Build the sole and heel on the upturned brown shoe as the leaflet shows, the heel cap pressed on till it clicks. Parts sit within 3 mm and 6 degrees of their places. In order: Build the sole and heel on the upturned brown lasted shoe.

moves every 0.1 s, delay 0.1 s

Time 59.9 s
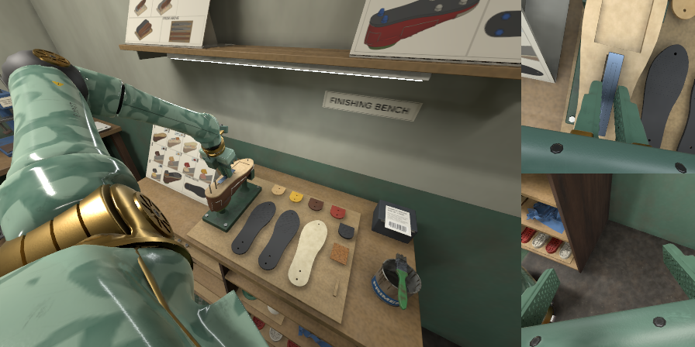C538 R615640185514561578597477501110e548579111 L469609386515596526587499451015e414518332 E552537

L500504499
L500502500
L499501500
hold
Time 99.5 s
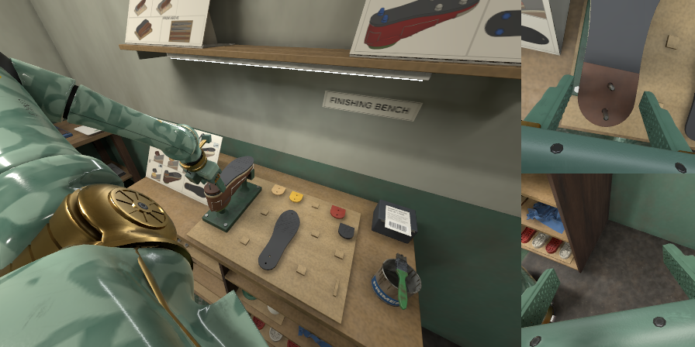C538 R615639185514561578597477501110e548579111 L461606370518593532587500451070e404512317 E552537

L517479508e502501504
L530479514500500500504
L540485519
L545493521
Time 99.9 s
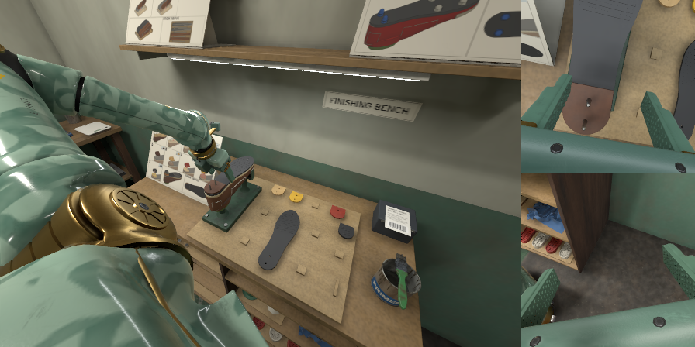C537 R615640185514561578597477501110e548579111 L470599375518593532587500451074e406513320 E552537

L546501521
L546507520
L545513520
L543518521
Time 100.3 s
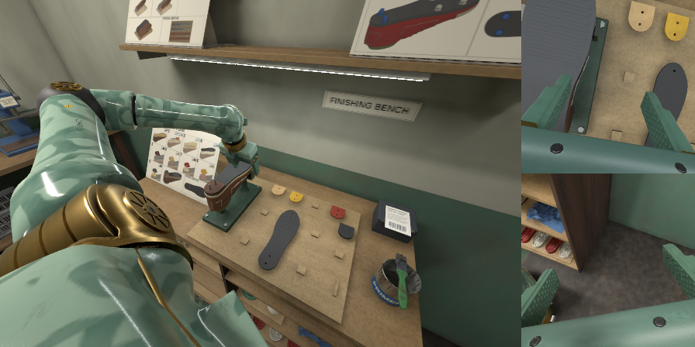C537 R615640185514561578597477501110e548579111 L493601385518593531587500451074e417539339 E552537

L540523523501499499500e537570517
L538527525
L535529526
L530533527501500500500
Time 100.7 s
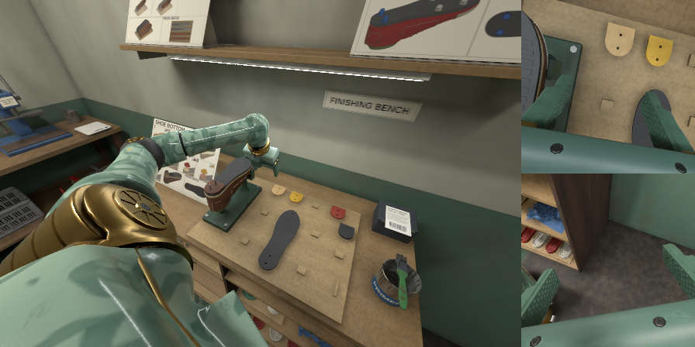C538 R615640185514561578597477501110e548579111 L509612395518593531587499451074e435565344 E552537

L525535529
L521536529
L517537525
L512536520
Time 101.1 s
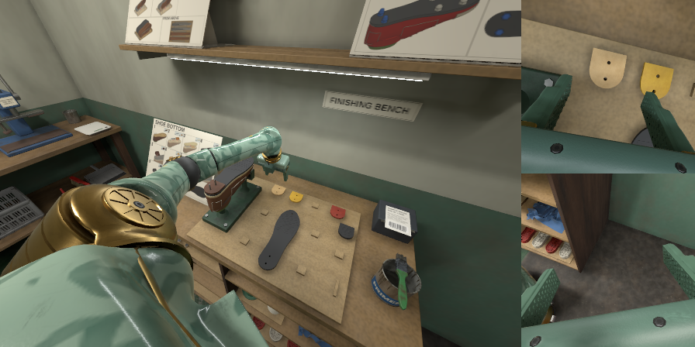C538 R615640185514561578597477501110e548579111 L519628407518594530587499451074e453576344 E552537

L507529513
L503520507
L500509503
L499502502
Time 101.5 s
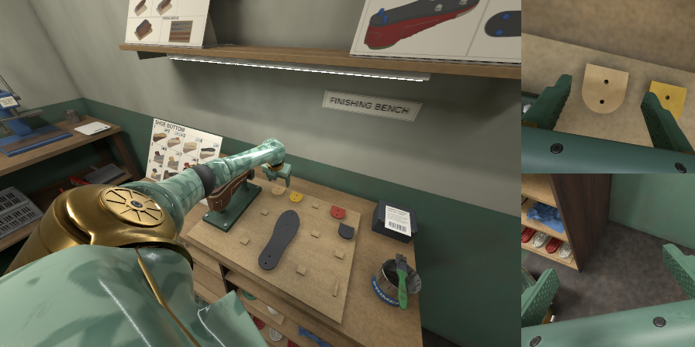C538 R615640185514561578597477501110e548579111 L521638410518593531587499451074e459579343 E552537

hold
hold
hold
hold
L500505500
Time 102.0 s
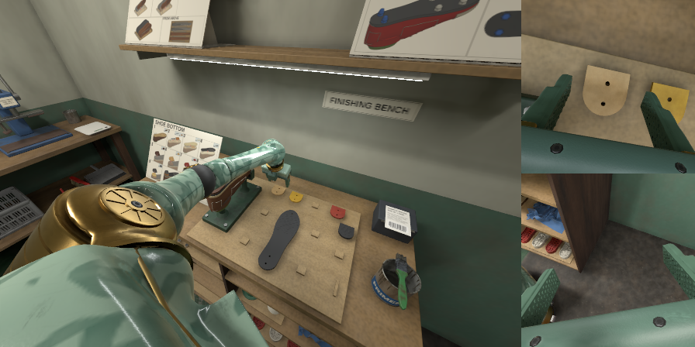C538 R615640185514561578597477501110e548579111 L521638411518593532587499451074e459579343 E552537

L500512499
L501518499
L500521500500500501500
L500516500
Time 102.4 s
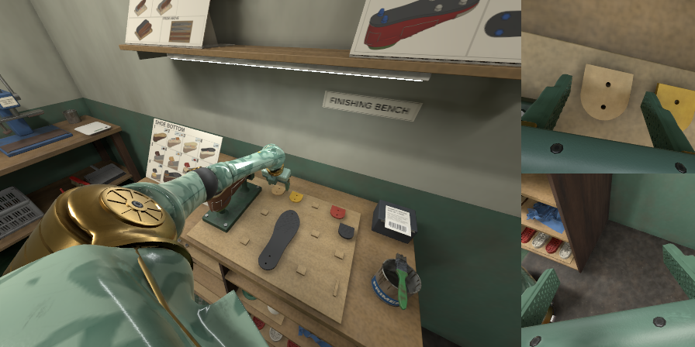C538 R615640185514561578597477501110e548579111 L521644410518593532587499451074e460581342 E552537

L500509500
hold
hold
hold
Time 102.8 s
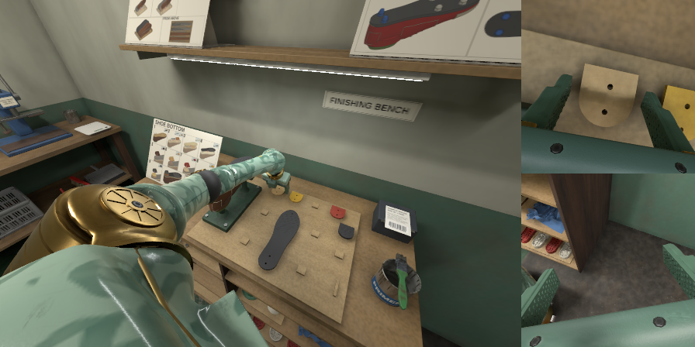C538 R615640185514561578597477501110e548579111 L521648410518593532587500451074e462582342 E552537

L500500500500500500469
hold
hold
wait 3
L499491498
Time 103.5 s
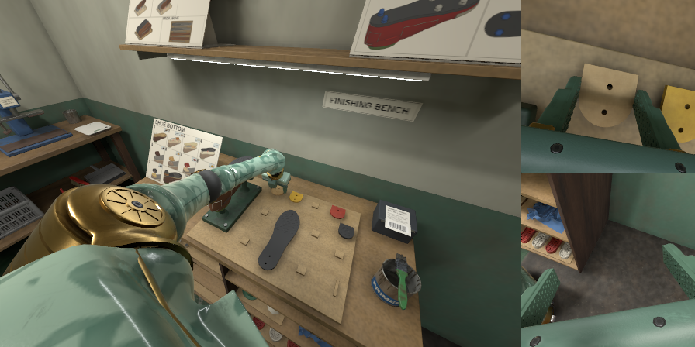C538 R615640185514561578597477501110e548579111 L521648411518593532587500451056e462582342 E552537

L497481495
L492470489
L487462482
L481458477
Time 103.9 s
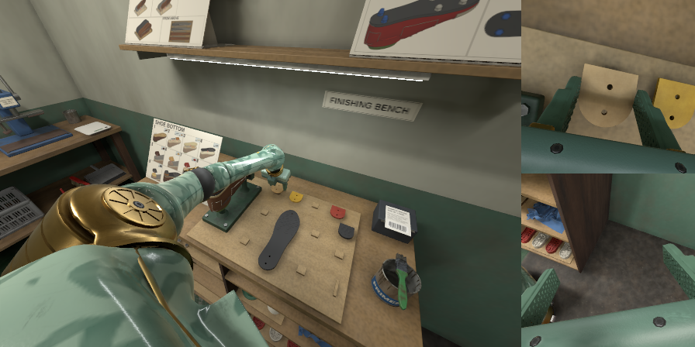C538 R615640185514561578597477501110e548579111 L519638407518593532587500451056e452579343 E552537

L478458474
L476459472
L474461472
L471462472
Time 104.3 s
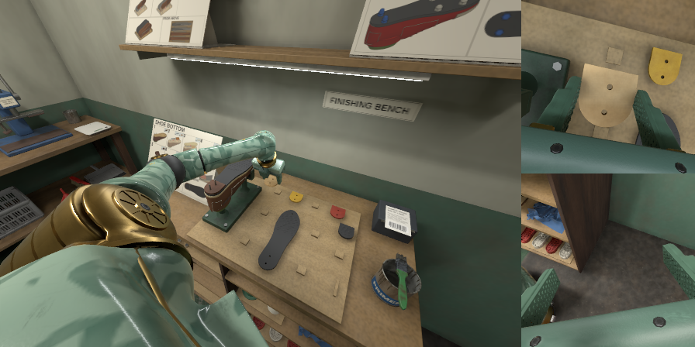C538 R615640185514561578597477501110e548579111 L509620396518593533587500451056e433566343 E552537

L469463474
L466464475
L464464477
L461467478
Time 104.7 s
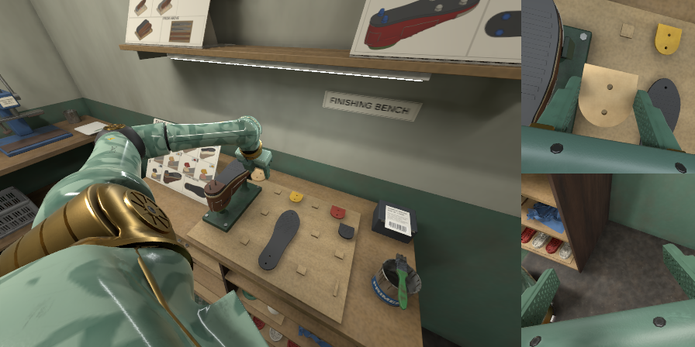C538 R615640185514561578597477501110e548579111 L495604385518593532587500451056e418539339 E552537

L457470480499500499500
L453476481
L451483482
L452496483
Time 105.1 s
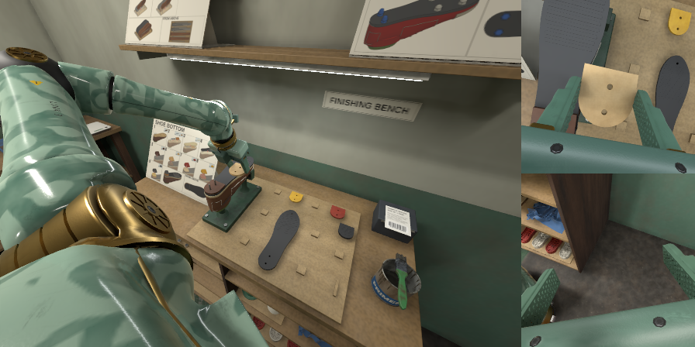C537 R615640185514561578597477501110e548579111 L477593376519593532587499451056e408511322 E552537

L457509485
L471516490e489499484
L486516496
L495510499
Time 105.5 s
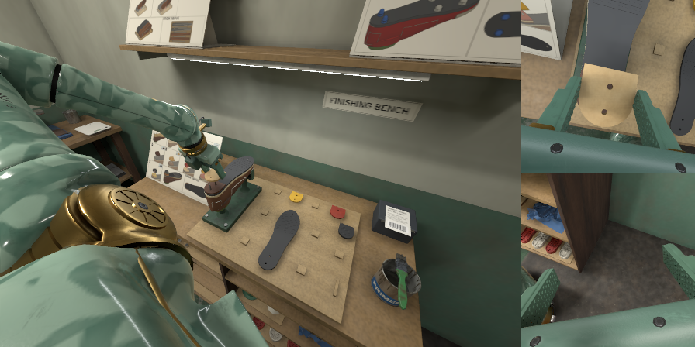C537 R615640185514561578597477501110e548579111 L462597371519593532587499451056e404508314 E552537

hold
hold
hold
hold
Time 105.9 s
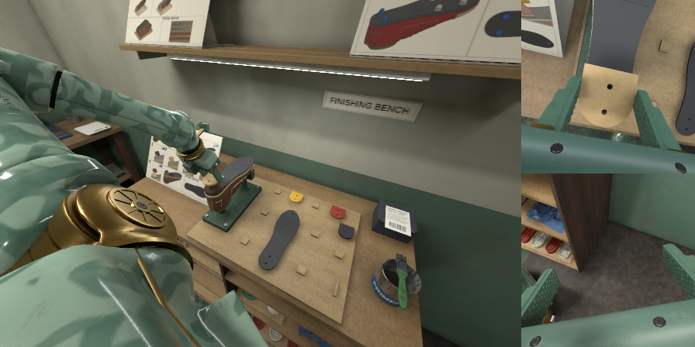C537 R615640185514561578597477501110e548579111 L461599371519593531587499451056e404508314 E552537

L500501499
L501502498501499500500
L500502498
L500502499
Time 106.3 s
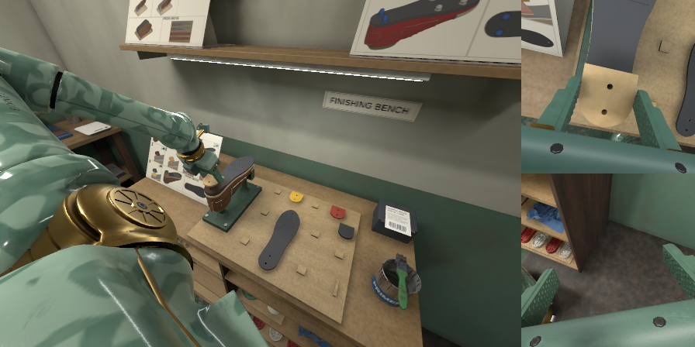C537 R615640185514561578597477501110e548579111 L461599370518593532588499452056e404508314 E552537

L500502500
L500503500
L500504500
L500504500
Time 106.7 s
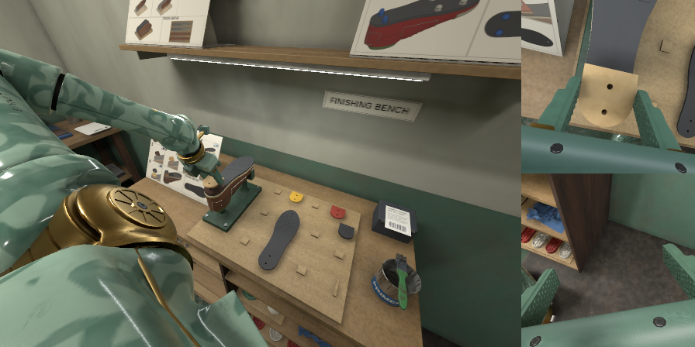C538 R615640185514561578597477501110e548579111 L461601370518593532588499452056e404509315 E552537

L500504500
L500504500
L500504500
L500504500
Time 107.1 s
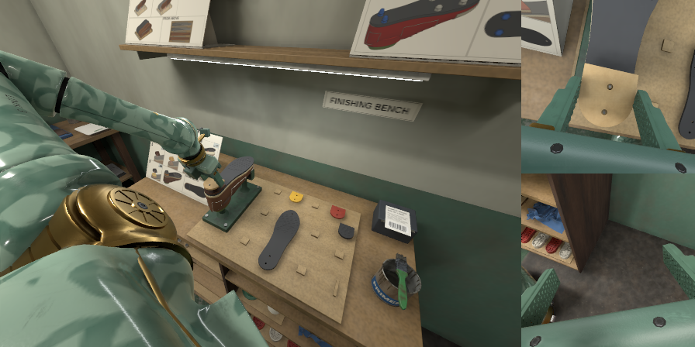C537 R615640185514561578597477501110e548579111 L461603370518593532588499452056e404510316 E552537

L499504500
L499505500
L500505500
L500504500500500501500
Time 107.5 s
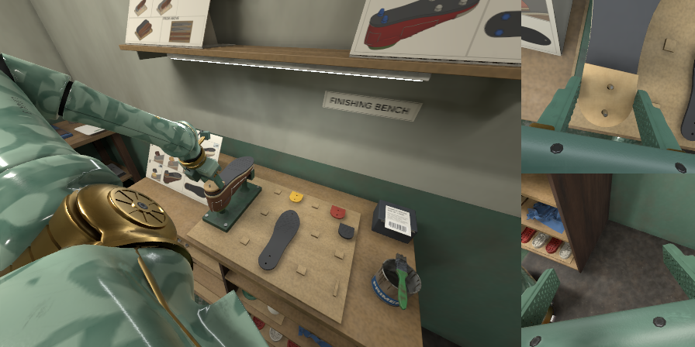C537 R615640185514561578597477501110e548579111 L461605370518593532588499452056e404511317 E552537

hold
hold
hold
L500500500500500500512
hold
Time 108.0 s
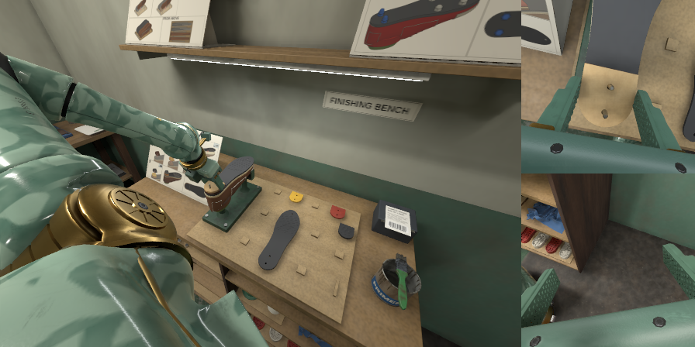C537 R615640185514561578597477501110e548579111 L461606370517593532588500452056e404511317 E552537

hold
hold
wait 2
L502492500
L506483501
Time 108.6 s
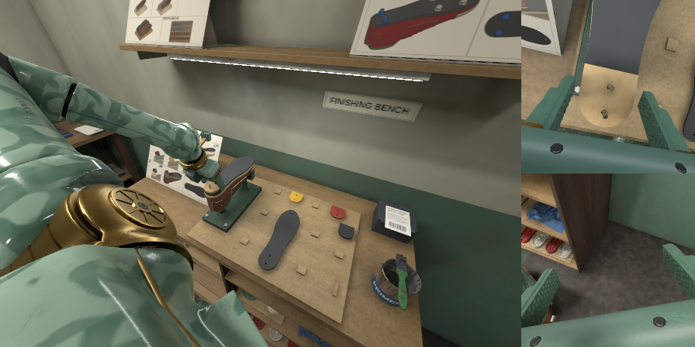C538 R615640185514561578597477501110e548579111 L461604370518593532588500452068e404511317 E552537

L518478503
L532477505
L544484507e511515524
L551494507500500499504
